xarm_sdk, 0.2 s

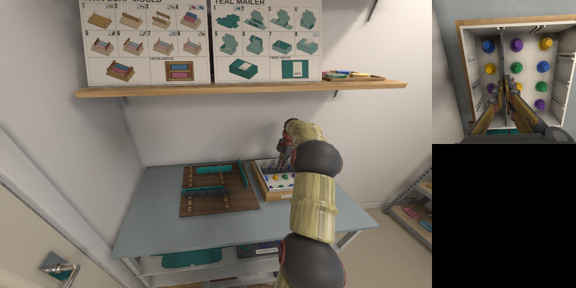R 585 -423 80, 0 1 -100, -98 21 0, 4. Base. Camera 61 159 707, 79 -26 -56, -31 -95 0
arm.set_servo_cartesian([585.1, -423.2, 80.0, 179.9, 0.4, -101.9])
arm.set_gripper_position(28)
base.move(0.0, 0.0, 0.0)

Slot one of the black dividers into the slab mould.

arm.set_servo_cartesian([585.4, -423.1, 79.0, 179.9, 0.4, -101.9])
arm.set_gripper_position(92)
base.move(0.2, 0.0, 0.0)
